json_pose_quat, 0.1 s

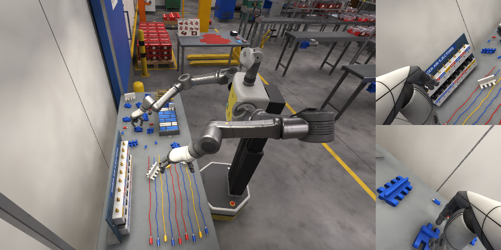R 791 -50 59, 0 0 -100, 95 33 0, 17, tips 15 27 134, 17 74 135, 7 47 80, -11 43 71. L 405 540 403, 0 0 -100, -100 0 0, 104, tips 9 10 133, 25 -112 135, 6 -113 135, -11 -113 131. Base. Camera 364 990 1066, 2 -74 -68, -100 -8 5
{"right": {"position": [0.791, -0.050, 0.059], "rotation": [0.001, 0.580, 0.814, 0.000], "gripper": 0.017, "thumb": [0.015, 0.027, 0.134], "index": [0.017, 0.074, 0.135], "middle": [0.007, 0.047, 0.080], "ring": [-0.011, 0.043, 0.071]}, "left": {"position": [0.405, 0.540, 0.403], "rotation": [0.001, 0.707, -0.707, 0.002], "gripper": 0.104, "thumb": [0.009, 0.010, 0.133], "index": [0.025, -0.112, 0.135], "middle": [0.006, -0.113, 0.135], "ring": [-0.011, -0.113, 0.131]}, "base": [0.000, 0.000, 0.000]}

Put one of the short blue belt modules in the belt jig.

{"right": {"rotation": [0.001, 0.579, 0.815, 0.000], "thumb": [0.015, 0.028, 0.134], "index": [0.016, 0.073, 0.135], "ring": [-0.011, 0.044, 0.071]}, "left": {"rotation": [0.001, 0.707, -0.707, 0.001]}}
